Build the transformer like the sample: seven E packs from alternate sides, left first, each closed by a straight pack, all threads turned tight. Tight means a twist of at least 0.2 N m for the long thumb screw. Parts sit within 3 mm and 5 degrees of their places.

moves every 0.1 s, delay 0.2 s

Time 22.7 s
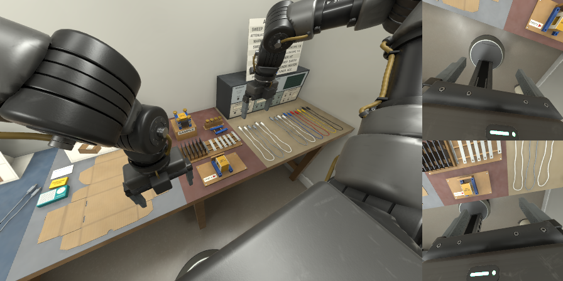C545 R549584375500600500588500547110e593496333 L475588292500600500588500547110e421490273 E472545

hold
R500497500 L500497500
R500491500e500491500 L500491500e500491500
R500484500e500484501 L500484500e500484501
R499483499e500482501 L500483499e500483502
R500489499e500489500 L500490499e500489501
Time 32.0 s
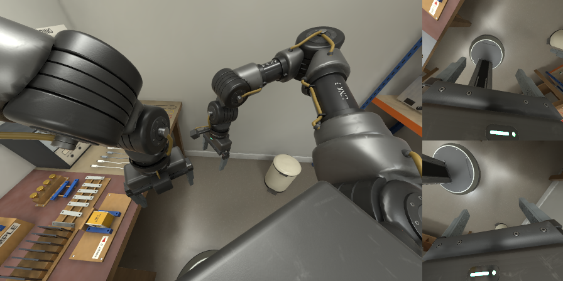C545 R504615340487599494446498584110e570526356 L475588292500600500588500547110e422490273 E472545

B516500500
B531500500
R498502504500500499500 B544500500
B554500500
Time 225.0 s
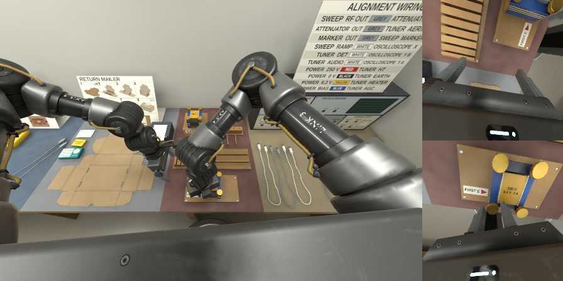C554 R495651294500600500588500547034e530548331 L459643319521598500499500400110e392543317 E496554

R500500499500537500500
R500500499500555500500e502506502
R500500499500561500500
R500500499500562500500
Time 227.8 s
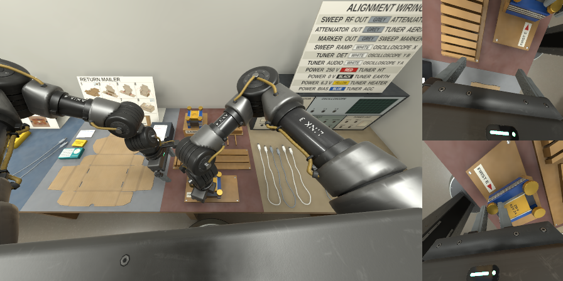C554 R496652294500600500548500588024e535558332 L459644319521598500499500400110e392544317 E496554

R500500499
hold
hold
hold
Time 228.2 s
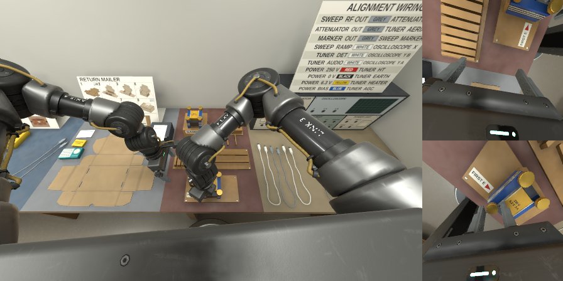C554 R495652294500600500553500585034e535558332 L459644319521598500499500400110e392544317 E496554

hold
hold
R500500500500476500500e495493498
R500500500501451500500
R500499500501440500500
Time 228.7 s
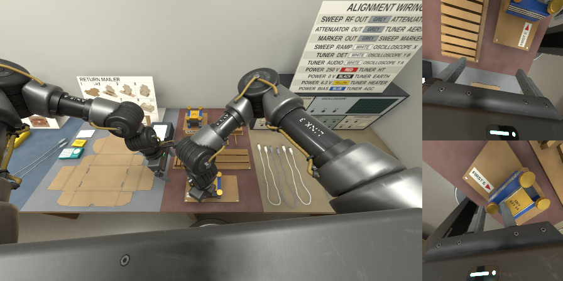C554 R495652294500600500542500591034e534557332 L459644319521598500499500400110e392544317 E496554

R500499500500440500500
R500500500500439500500
R501500500500440500500e496491499 Le500501500
R500500500500439500500
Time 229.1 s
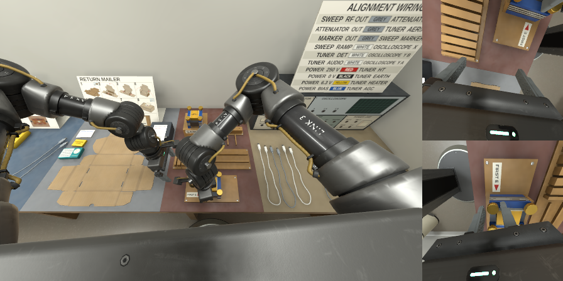C554 R495652294500600500456500590034e533554332 L459644319521598500499500400110e392543317 E496554

R500500500500439499500
R500500500501440500500
R500499500500440500500e502503501 Le500501500
R500500500500439500500
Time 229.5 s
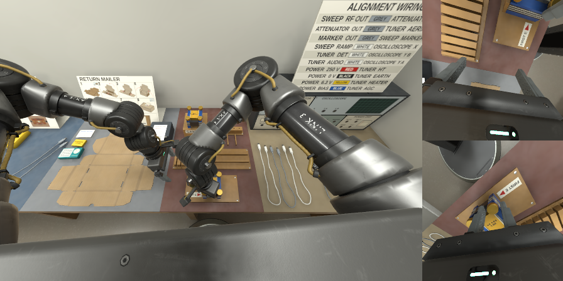C554 R496652294500600500403500523034e532551331 L459643319521598500499500400110e392543317 E496554

R500500500500439500500
R500500500500440500500
R500500500500439500500e501500500 Le500499500
R500500500500440500500e503505501 Le500500500
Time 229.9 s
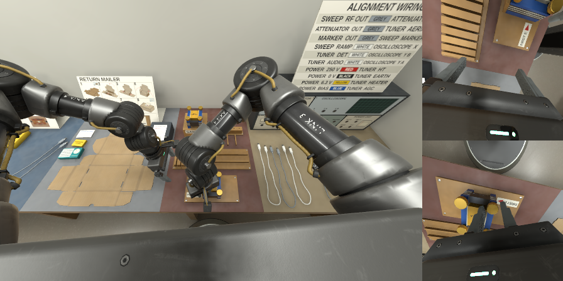C554 R495652294500600500421500438034e531551331 L459644319521598500499500400110e391544316 E496554

R501500500500439500500
R501500500500439500500
R500500499500440500500
R499499499500440500500e503504501 Le501500500
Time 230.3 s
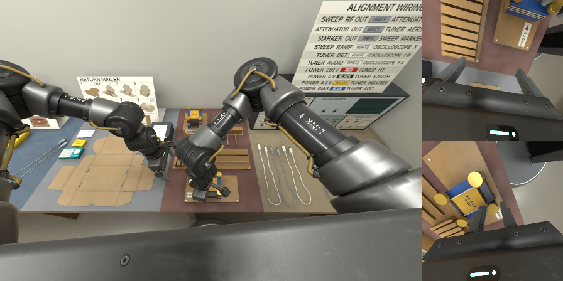C554 R495652294500600500498500400034e531551331 L459644319521598500499500400110e391544316 E496554

R500500500500439500500
R501500501500439500500
R501500500500439500500
R500500499500440500500e501499501
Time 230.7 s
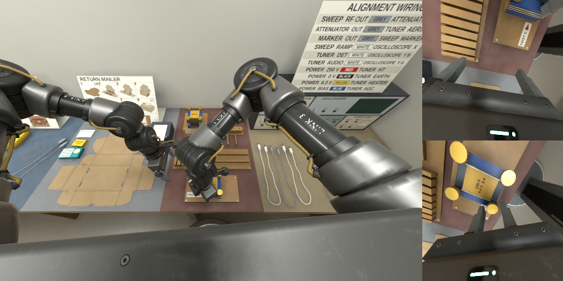C554 R496652294500600500577500436034e531551331 L459644319521598500499500400110e392544317 E496554

R499500499500440500500e504505502
R500500500500439500500
R501500501500444500479
R500499500500464500500
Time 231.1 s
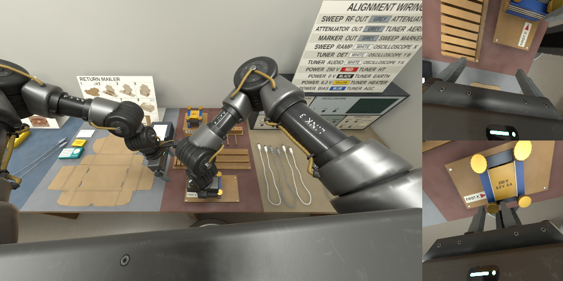C554 R496651294500600500598500518034e532551331 L459643319521598500499500400110e392544317 E496554

R500500499500490500500
R500500500500523500500
R500500500500548500500
R500500500500559500500
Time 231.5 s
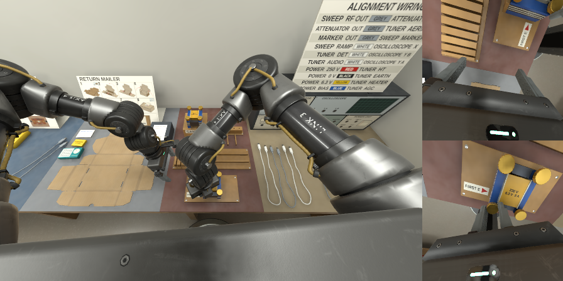C554 R496651294500600500594500535024e532551331 L459643319521598500499500400110e392544317 E496554

R500500500500561500500
R500500500500560500500
R500500500500560500500
R500500500500561500500
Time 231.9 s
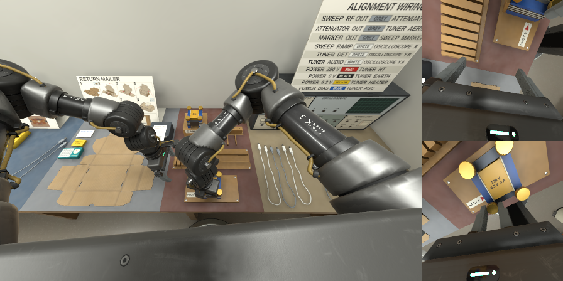C554 R495651294500600500587500451024e533554332 L459643319521598500499500400110e392544317 E496554

R500500500500561500500
R500500500500561501500e504506501
R500500500500561501500
R501500500500560500500e498493500
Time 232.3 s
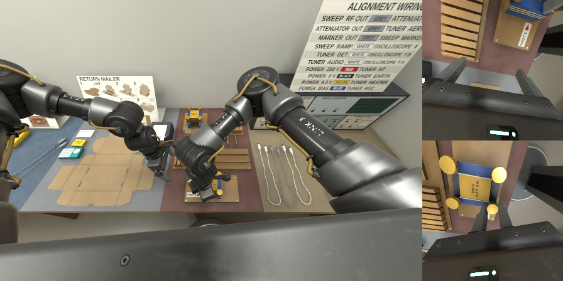C554 R495652294500600500516500401024e535558332 L459643319521598500499500400110e392544317 E496554

R501500500500561500500
R501500500500560500500e500500500
R500500500500560500500
R500500500500561500500e500502500
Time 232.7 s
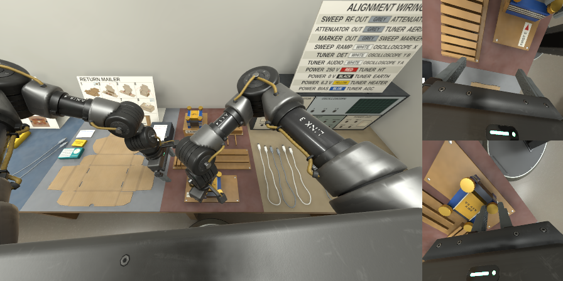C554 R496652294500600501434500425024e535557332 L459644319521598500499500400110e392544317 E496554

R500500499500561500500e497494500
R500500499500561500500e499494501
R500500499500561501500
R500500499500561501500
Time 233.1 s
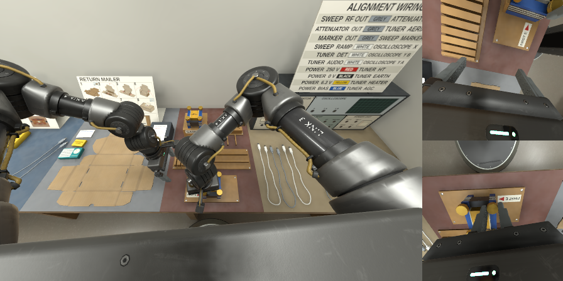C554 R496652294500600501400500505024e534556332 L459644319521598500499500400110e392544317 E496554

R500500499499561501500e502503500
R500500500499561501500e499492500
R500500500500561500500
R500500500500561500500
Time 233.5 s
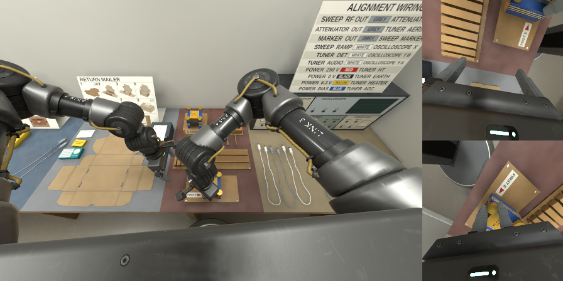C554 R495652294500600500441500581024e534557332 L459644319521598500499500400110e391544317 E496554

R500500500500561500500e503506501
R500500500500561500500
R500500500500557500510
R500500500500537501500
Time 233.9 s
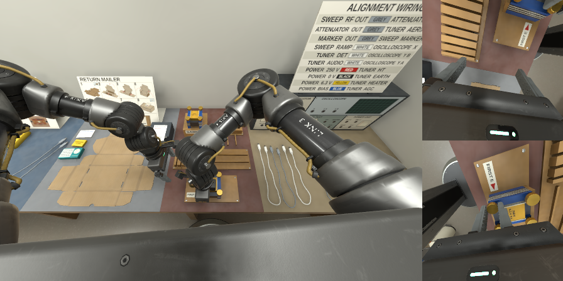C554 R496652294500600500526500597024e535559332 L459644319521598500499500400110e392544317 E496554

R500500500500515501500
hold
hold
hold
